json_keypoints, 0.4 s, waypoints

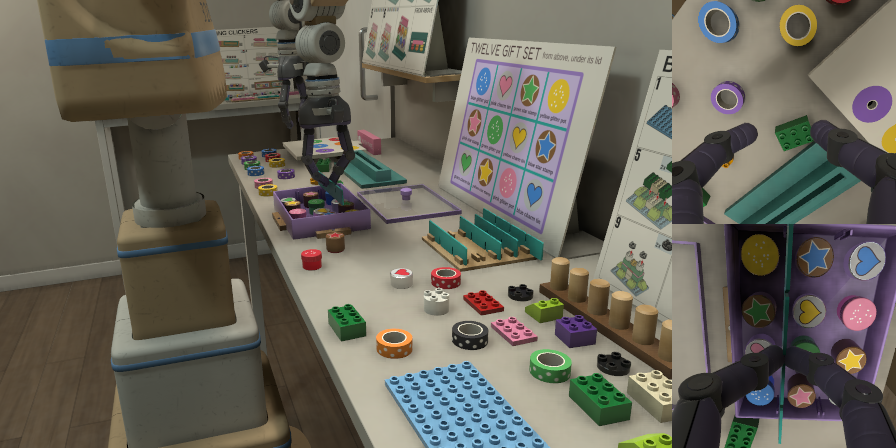R 289 -49 74, 0 -4 -100, -100 -1 0, 0, tips 0 -7 145, 0 7 146. L 308 328 121, 0 0 -100, 66 75 0, 38, tips 0 27 146, 0 -27 147. Base. Camera 34 -1100 363, 23 92 -33, 96 -26 -5
{"right": {"points": [288.4, -44.4, 193.9, 298.8, -49.4, 74.0, 278.8, -49.6, 73.9], "thumb": [0.0, -7.0, 145.4], "index": [0.0, 6.6, 145.9]}, "left": {"points": [307.1, 328.5, 240.9, 326.7, 350.2, 121.0, 288.4, 306.6, 120.9], "thumb": [0.0, 27.5, 145.7], "index": [0.0, -27.1, 146.7]}, "base": [0.0, 0.0, 0.000]}

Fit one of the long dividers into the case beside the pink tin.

{"right": {"points": [288.4, -42.5, 188.1, 298.7, -48.7, 68.3, 278.7, -48.8, 68.2], "thumb": [0.0, 2.4, 140.9], "index": [0.0, -8.1, 138.5]}, "left": {"points": [307.1, 328.4, 240.9, 326.7, 350.2, 121.0, 288.4, 306.5, 120.9], "thumb": [0.0, 26.8, 145.7], "index": [0.0, -27.2, 146.6]}, "base": [0.0, 0.2, 0.000]}
